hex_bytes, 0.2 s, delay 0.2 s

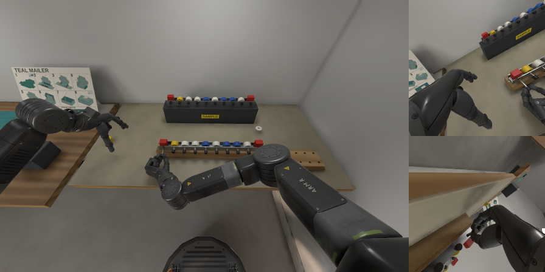R -181 522 361, -3 6 100, -91 41 -5, 6, tips 15 37 124, 24 58 125, 6 59 125, -11 43 56, -22 42 51. L -331 413 379, 21 98 0, -2 0 -100, 96, tips 15 13 123, 24 -106 124, 6 -106 126, -10 -40 66, -21 -39 60. Base. Head 0 45. Camera 585, 0 73 68, 100 0 0

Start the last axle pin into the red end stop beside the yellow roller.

7FD7FE837800800800FFF800800800800800800800800800800800800800800800800800800800800800000800800800800800800800800800800800800800800800800800800800800
